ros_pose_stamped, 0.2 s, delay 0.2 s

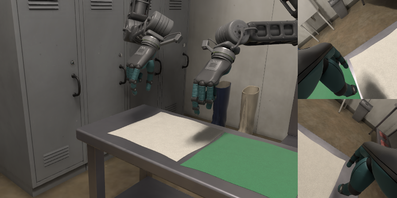R 453 80 570, -1 0 -100, 100 -1 -1, 31, tips 15 15 124, 15 79 125, 6 43 74, -10 40 66. L 450 306 559, 0 0 -100, -100 1 0, 31, tips 15 -15 124, 16 -78 125, 6 -44 75, -10 -40 66. Camera 1155 685 831, -74 -60 -30, -64 77 2
right_pose: {position: {x: 0.4532, y: 0.0799, z: 0.5704}, orientation: {x: -0.711, y: -0.703, z: 0.002, w: 0.002}}
right_gripper: {position: 0.0312}
right_thumb: {thumb_x: 0.0147, thumb_y: 0.0151, thumb_z: 0.1242}
right_index: {index_x: 0.0151, index_y: 0.0790, index_z: 0.1251}
right_middle: {middle_x: 0.0060, middle_y: 0.0434, middle_z: 0.0738}
right_ring: {ring_x: -0.0101, ring_y: 0.0400, ring_z: 0.0660}
left_pose: {position: {x: 0.4502, y: 0.3057, z: 0.5591}, orientation: {x: 0.705, y: -0.710, z: 0.000, w: 0.003}}
left_gripper: {position: 0.0307}
left_thumb: {thumb_x: 0.0154, thumb_y: -0.0153, thumb_z: 0.1244}
left_index: {index_x: 0.0155, index_y: -0.0782, index_z: 0.1253}
left_middle: {middle_x: 0.0062, middle_y: -0.0437, middle_z: 0.0746}
left_ring: {ring_x: -0.0101, ring_y: -0.0401, ring_z: 0.0658}

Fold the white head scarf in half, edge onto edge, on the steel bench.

right_pose: {position: {x: 0.4526, y: 0.0914, z: 0.5099}, orientation: {x: -0.710, y: -0.704, z: -0.001, w: 0.000}}
right_gripper: {position: 0.0326}
right_thumb: {thumb_x: 0.0147, thumb_y: 0.0136, thumb_z: 0.1242}
right_index: {index_x: 0.0150, index_y: 0.0801, index_z: 0.1251}
right_middle: {middle_x: 0.0060, middle_y: 0.0435, middle_z: 0.0740}
right_ring: {ring_x: -0.0101, ring_y: 0.0400, ring_z: 0.0661}
left_pose: {position: {x: 0.4586, y: 0.2939, z: 0.5066}, orientation: {x: 0.705, y: -0.710, z: 0.001, w: 0.002}}
left_gripper: {position: 0.0341}
left_thumb: {thumb_x: 0.0152, thumb_y: -0.0127, thumb_z: 0.1245}
left_index: {index_x: 0.0154, index_y: -0.0804, index_z: 0.1253}
left_middle: {middle_x: 0.0060, middle_y: -0.0438, middle_z: 0.0738}
left_ring: {ring_x: -0.0101, ring_y: -0.0397, ring_z: 0.0658}
